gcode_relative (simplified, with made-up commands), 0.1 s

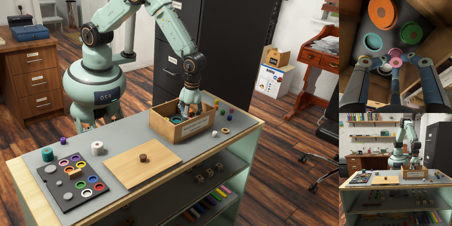R 509 160 868, 1 0 -100, 100 9 1, 27, tips 0 -20 146, 19 11 147, -19 11 146. Base. Camera 1259 -538 1506, -67 53 -52, 59 81 6

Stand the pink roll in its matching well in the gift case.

G91 G1 X0.0 Y0.2 Z-3.1 A0.0 B0.0 C0.0 S11.8
M100 (thumb) 0.0 -1.1 0.4
M100 (index) 1.1 0.8 0.6
M100 (middle) -0.9 1.0 0.5
